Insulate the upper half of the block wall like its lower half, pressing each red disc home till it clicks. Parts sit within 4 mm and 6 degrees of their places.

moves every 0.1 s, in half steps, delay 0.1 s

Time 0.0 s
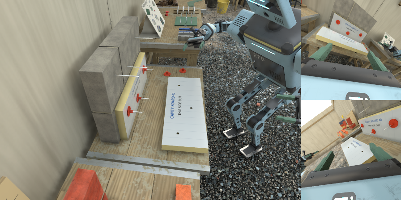C541 R564655562459507409414530541110e641656666 L639660418407508537533471590110e752688431

hold
B501501499
B505504495
B509509489
B514514483
B519518478
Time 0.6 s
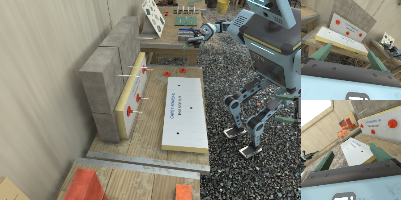C541 R563655562458507410415530543110e642656665 L637660417408508538535471589110e750688427

B523521474
B527524470
B530527466
B533530462
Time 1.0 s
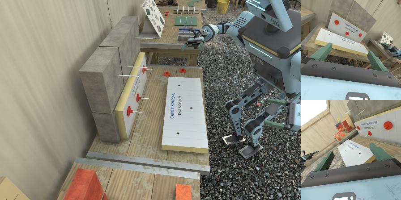C541 R560655560451507413418530549110e646656657 L622660410411508545541471586110e736688412

B536532459
B538534457
B539535455
B540536454
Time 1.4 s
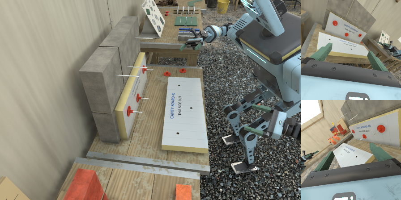C541 R555655558440507420425530559110e653656644 L598660402417508556552471581110e711688390

B540536454
B540536455
B539535456
B537533458
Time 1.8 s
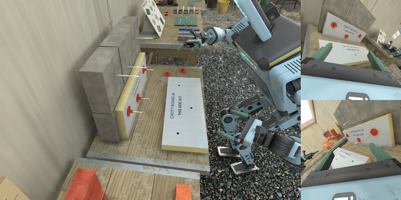C541 R549655557430507429434530569110e658656628 L570660396426508567562471573110e681688369

B535531460
B533530462
B530527466
B526524470
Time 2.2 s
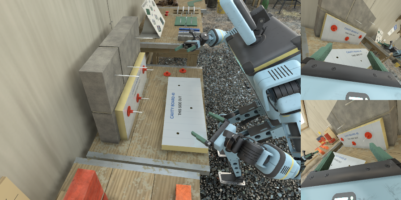C541 R544655557422507438443530576110e660656614 L545660394435508575571471564110e651688353

B522520474
B518517479
B513513484
B509508490
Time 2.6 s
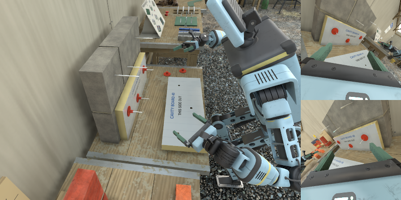C541 R540655557417507445449530581110e661656605 L528660395441508580576471558110e631688346

B504504495
hold
hold
hold
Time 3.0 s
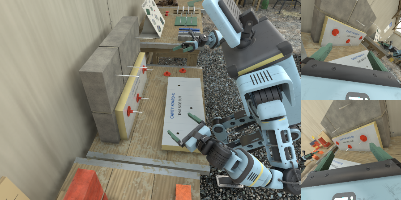C541 R539655557416507446451530582110e661656602 L524660395443508582577471557110e626688344

hold
R500506498499498494480 L500506498499500494480
R503514494496496485500 L503512496498502486500
R505524493496494477500 L503518494498504477500
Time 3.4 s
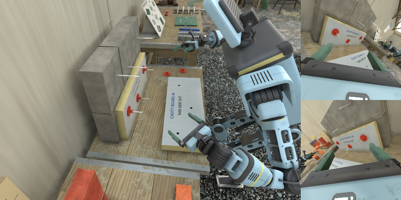C541 R540655557416509446451531581102e661655603 L524661395443509582576470557104e626688344

R508530489495492471500 L505524495497506469500
R508534487493492467500 L505528493495506465500
R508534489494490465500 L505530493495506465500
R510534489494490465500 L507528493495504465500
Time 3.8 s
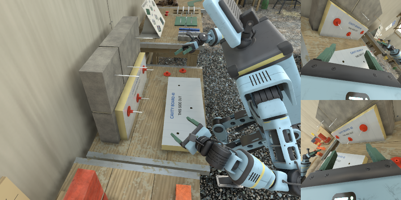C541 R541661555423523441455545577090e659647605 L525666394449522583570455555090e625681337

R510534489493492467500 L507528493495504465500
R510534487493490467500 L507526491495506465500
R510532487494490465500 L507528491495506465500
R512532488494490465500 L507528493495506465500
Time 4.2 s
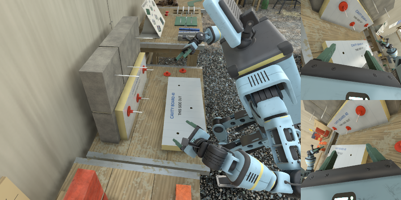C541 R543669552435538434463559571090e653642608 L527672392460537584558439554090e622672331

R512532490494492465500 L509528493495506465500
R512532490494492465500 L509526491495506465500
R512532488493490467500 L507526491495506465500
R512532488491490466500 L507526491494506465500
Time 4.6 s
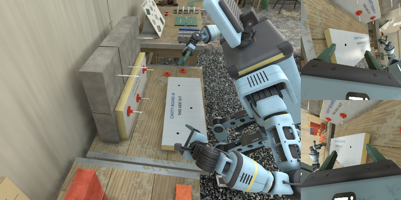C541 R546676550452551428476571566090e646638610 L529678390475548584543427554090e617664327

R512530490494490465500 L509526491495506465500
R512530490494490465500 L509524491495506465500
R512530488493490467500 L509524491495506465500
R512528490493492468500 L507522493495504467500
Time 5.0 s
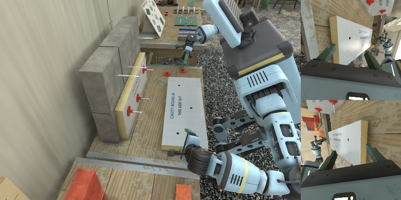C541 R549682548472557423491579561090e636634612 L531683388493555583524420555090e610656324

R509524491495492471500 L507520493497504471500
R507516493495494479500 L507514495497504479500
R505510495498496488500 L503508496498502488500
R502506498499498494500 L502504498
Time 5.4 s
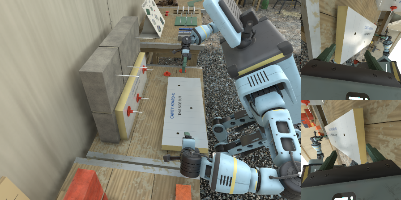C541 R551688546488557419505582557090e627630612 L533688387508557582509418557090e603647322

hold
R500500500
hold
hold
R501508496 L501510504
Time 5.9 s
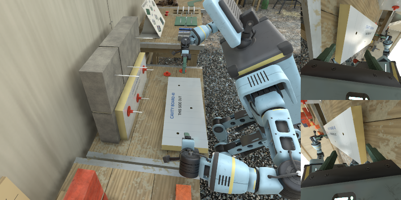C541 R551688545491557419507582557090e625630612 L533688386509557581507418557090e602646322

R504520490 L502522511
R503534482502500500500 L503536519498502498500
R504542474 L504546527
R501542470e474506496 L505544533
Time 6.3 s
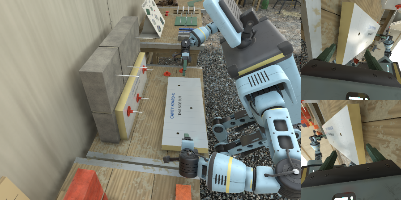C541 R552693542491558419506582557090e624630611 L534694389510558581507418557090e600644322

R499538467e468508497 L507538533e444416507
R497530467e470506495 L505530531e433404512
R497522471500500500500e472504496 L502526527e445442514
R498516477 L502520523
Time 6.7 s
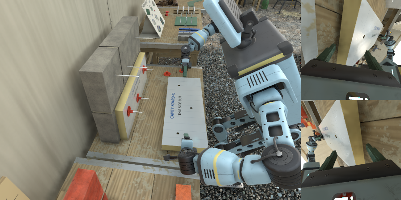C541 R551701535491558419506582557090e617631611 L535702396511558581507419558090e589629323

R499510484 L501512516
R499508492 L500506510
hold
R500500500
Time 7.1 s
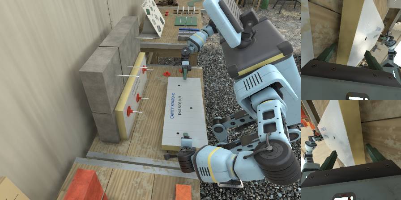C541 R551703532491558419506582557090e614632610 L535704399510558581507419558090e584626325

R500498500500500500463 L500500500500500500463
hold
R500500500
hold
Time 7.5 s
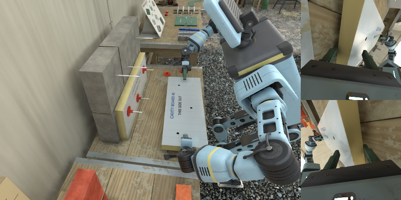C541 R551703533491558419507582558065e614632610 L535704399510558581507419558066e584626325

hold
hold
hold
L500502502
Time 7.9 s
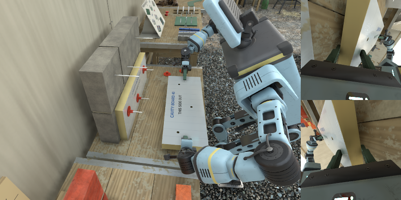C541 R551703533491557418506582556059e614632610 L535704399510556582507417556060e584627325

L500502502494500501504
hold
hold
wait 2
R498480498 L498482502
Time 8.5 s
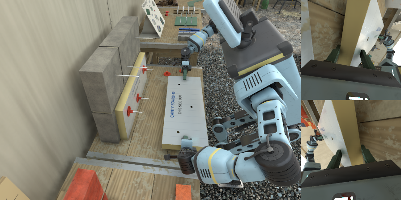C541 R551703533491557418506582556058e614632610 L535704399510556582507417556060e584627325

R498458498504500501500 L498460502495500503500
R494444501505500507500 L493446505496500510500e553554482
R487440504506500513500 L487442508498502514500e561590487
R483438505507500517500 L482442509497500518500
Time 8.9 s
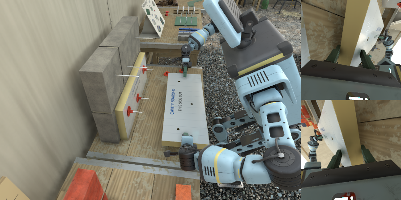C541 R551696533489557418504582556058e618630611 L535696399509556582509417556060e592633323

R478436509506500523500 L476438512498500524500
R472432512509500530500 L469432515501500533500
R468432513508500536500 L463434516502500539500
R468438513510502538500 L461440518502498539500
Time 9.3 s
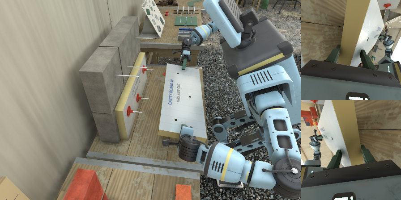C541 R546682535479556420490580558058e624629611 L529683402500555583523419554060e599645322

R467444515510502538500 L461444518500498538500
R465448515510502538500 L461446518502498539500
R465452515510502538500 L461452518502498539500
R465456515510504538500 L461454518502496539500
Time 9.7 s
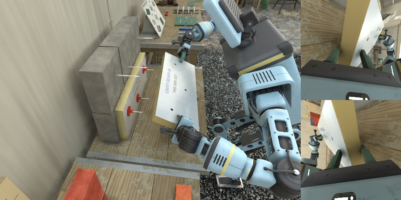C541 R539669539464551422468572561058e629629612 L521670405486549586546427550060e598646323

R465456515510504538500 L460452520502496539500
R465456515510504538500 L458452520502496539500
R463456514510504538500 L458454520502496539500
R463456514510504538500 L459454518504496539500
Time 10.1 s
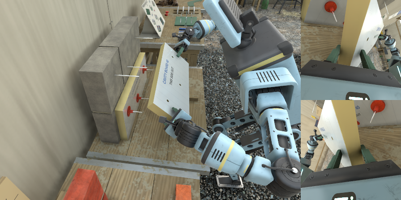C541 R532659542450541423450559564058e631629612 L513660409473540588565441547059e595643323

R465458515510506538500 L461454518504496539500
R467462515508506536500 L461454518502496537500
R465460515508506536500 L461454518505494535500
R463460514508506536500 L461454518506494537500
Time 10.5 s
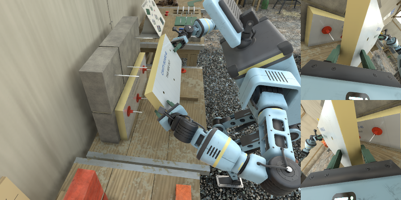C541 R525650545440528425436540566058e631629612 L505650412464529589580459545059e591645324

R463458516508506538500 L461452518506494539500
R463458516508506538500 L461450518506494539500
R463460514508506536500 L461452516506494537500
R465462515509508534500 L463454514506494535500
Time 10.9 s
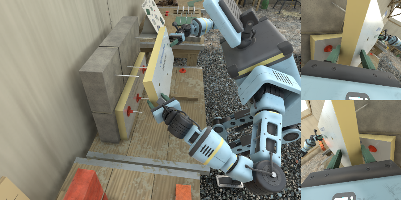C541 R519642548435515426429522567058e628628612 L498642415459516590587478543059e584655329

R472468512507508530500 L470462513505494529500
R478478509505508521500 L478472509505494519500
R487488504504508513500 L487482504504494511500
hold
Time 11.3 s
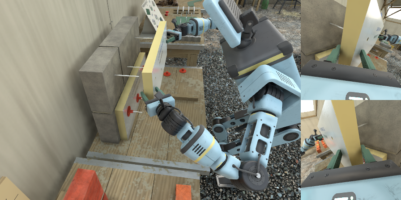C541 R512634551433502426426502567058e624628611 L491633418458503590590499543059e577662334

R496498501
L498498502
hold
hold
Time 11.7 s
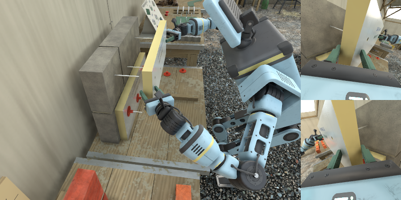C541 R512633551433501426426501567058e624628611 L491632419457502591591501542059e576663335

R492500501 L491498503
R483498503 L483498503
R475498504e486504500 L475500506504494499500e496498499
R471496505 L470500507e481510515
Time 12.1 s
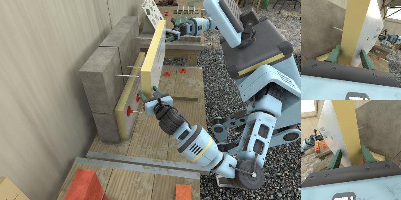C541 R510633552433501426426500567058e622628611 L489632419458502591591501542059e575663336

R469498505 L468500507
R469498505 L469498505
R469498505 L469498505
R467498505 L467498505
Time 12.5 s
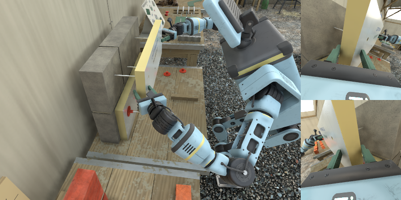C541 R504632553432501426426500568058e617628611 L483632420458501591591500542059e570665340

R459498506 L457498505
R448498508 L448498508
R444498509 L444498509
R444498509502508500500 L444498509502492500504
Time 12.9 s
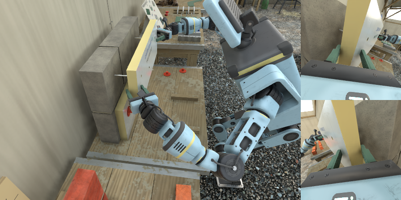C541 R497632554433501426426500568058e609627609 L476632421458501591591500542059e563666345

R446498508 L444496509
R448500508 L448498510502492498500
R459500506 L458498508
R471500503 L471498505
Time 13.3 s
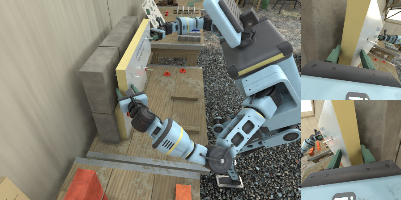C541 R485632556433501426426500567058e599626605 L464632423458501591591500542059e554665353

R486500502 L484498501
R494502501502508500510 L492500501502492500510
L496502499502492500509
L496500499
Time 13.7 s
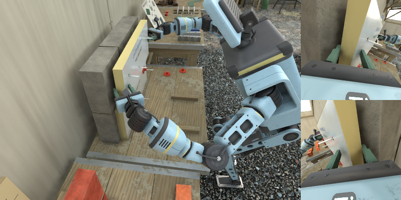C541 R482632556432502427427500568068e596626604 L461632424458501591591500542065e552664356

hold
hold
Re500492500
Re496480497 Le502500498
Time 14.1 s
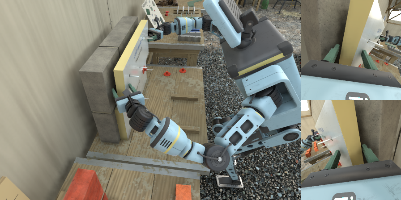C541 R482632556430502428428499570068e597626604 L461632424456500590590500544068e553665355

Re495470495 Le500498498
Re493470495
Re493470493
Re493462491
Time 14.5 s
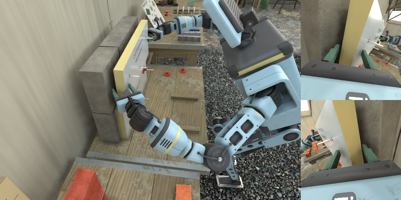C541 R482632556430502428428500570068e597621604 L461632424455500589589500545068e553664355

Re492460489
Re492464489
R498500500e490464486
Re486464484
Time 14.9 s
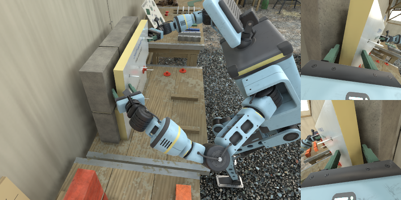C541 R482632556430502429429500570068e595613602 L461632424455500589589500545068e553664355

Re490466484
R500500498e487464482
Re485460477
Re482460473
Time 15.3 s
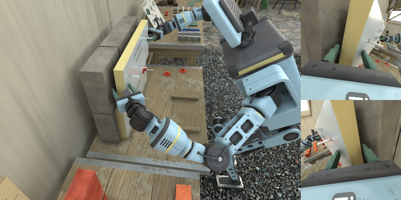C541 R482632556430502429429500570068e593605598 L461632424455500589589500545068e553664355

Re480462471
Re479462468
Re475462464
R500500500500500502500e476466462
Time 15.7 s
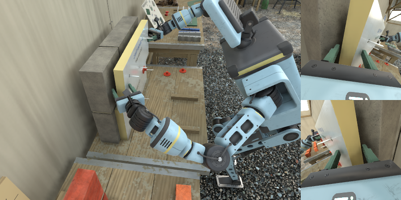C541 R482632556430502429429500570068e589596592 L461632424455500589589500545068e553664355

R500508502500504502500e489482480 L500510498500494498500
R502518502500512500500e509500507 L501518496500488500500
R503532505500522500500 L503534494500478500500
R505544507500530500500 L503544492500470500500
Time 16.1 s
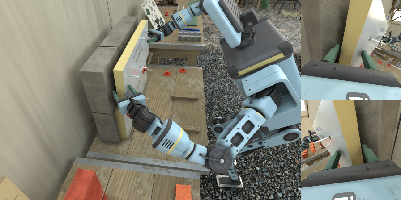C541 R482635557426501433433499574068e587592588 L461635423450500586586500550068e555665353

R503546509500534500500 L497548491500464498500
R497542508500536500500 L491542493500464498500
R493532503500530498500e488490488 L491528494500470500500e517480472
R492522501500524498500e458448443 L492518497500476500500
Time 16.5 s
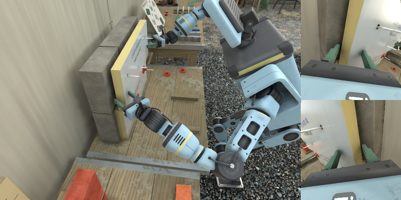C541 R482644558411501454454500589068e592598594 L460644421429501571571500571068e563665345

R491506505500522500500e448436421 L492510497502480500500
R493504509500516500500e465458442 L494506497500482500500
R495500507500508500500 L494502497500484500500
R497500506 L494498497500488500500
